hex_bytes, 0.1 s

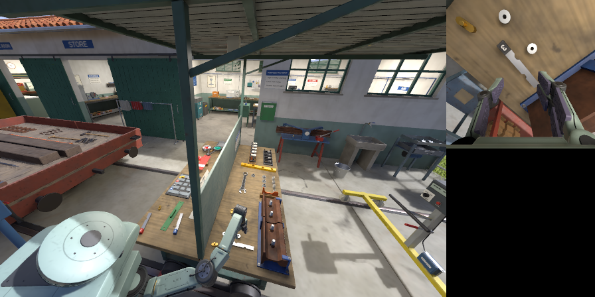R 143 1030 679, 7 100 4, 79 -8 60, 62. Base. Camera 1190, 1 45 89, 100 -2 0

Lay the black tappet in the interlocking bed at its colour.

80880D8B682480966F7BB800800800
